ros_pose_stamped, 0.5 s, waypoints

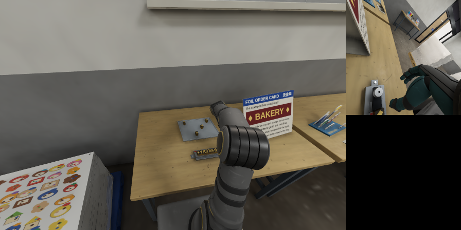R 353 -226 114, 0 1 -100, -76 -65 -1, 50, tips 12 8 104, 20 71 105, 5 71 105. Base. Camera 23 143 625, 76 -14 -63, -18 -98 0
pose: {position: {x: 0.3532, y: -0.2265, z: 0.1142}, orientation: {x: -0.910, y: 0.416, z: 0.000, w: 0.003}}
gripper: {position: 0.0499}
thumb: {thumb_x: 0.0124, thumb_y: 0.0081, thumb_z: 0.1044}
index: {index_x: 0.0197, index_y: 0.0707, index_z: 0.1055}
middle: {middle_x: 0.0049, middle_y: 0.0707, middle_z: 0.1051}
base: {forward: 0.0000, left: 0.0000, turn_left: 0.000}

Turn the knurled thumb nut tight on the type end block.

pose: {position: {x: 0.3523, y: -0.2261, z: 0.1156}, orientation: {x: -0.914, y: 0.406, z: 0.001, w: 0.003}}
thumb: {thumb_x: 0.0125, thumb_y: 0.0079, thumb_z: 0.1044}
index: {index_x: 0.0197, index_y: 0.0709, index_z: 0.1055}
middle: {middle_x: 0.0049, middle_y: 0.0709, middle_z: 0.1051}
